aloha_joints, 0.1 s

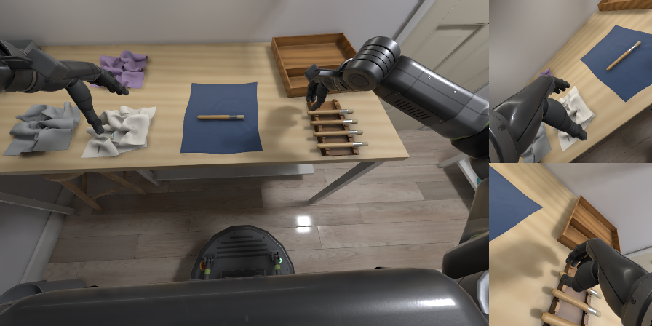R joints 80 57 -68 110 53 -74 53, 556 -250 69, 0 0 -100, 100 1 0, 25, tips 15 27 124, 21 67 125, 4 67 126, -13 67 122, -28 69 109. L joints 104 77 -77 127 77 -75 42, 453 287 174, 0 0 -100, -99 17 0, 96, tips 15 12 123, 21 -106 124, 4 -106 125, -13 -107 122, -28 -104 102. Torso joints 176. Base. Head -3 54. Camera 149 -4 475, 44 -3 -90, -5 -100 1
[1.820, 1.340, -1.347, 2.214, 1.340, -1.304, 0.735, 1.00, 0.015, 0.012, 0.123, 0.021, -0.106, 0.124, 0.004, -0.106, 0.125, -0.013, -0.107, 0.122, -0.028, -0.104, 0.102, 1.394, 0.989, -1.194, 1.924, 0.918, -1.297, 0.916, 0.26, 0.015, 0.027, 0.124, 0.021, 0.067, 0.125, 0.004, 0.067, 0.126, -0.013, 0.067, 0.122, -0.028, 0.069, 0.109, 0.176, 0.000, 0.000, 0.000, -0.055, 0.937]

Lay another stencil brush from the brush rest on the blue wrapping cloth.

[1.820, 1.339, -1.348, 2.214, 1.339, -1.305, 0.735, 1.00, 0.015, 0.012, 0.123, 0.021, -0.106, 0.124, 0.004, -0.106, 0.125, -0.013, -0.107, 0.122, -0.028, -0.104, 0.102, 1.373, 1.093, -1.178, 1.900, 0.972, -1.219, 0.825, 0.26, 0.015, 0.027, 0.124, 0.021, 0.067, 0.125, 0.004, 0.067, 0.125, -0.013, 0.066, 0.122, -0.028, 0.068, 0.109, 0.176, 0.000, 0.000, 0.000, -0.055, 0.938]
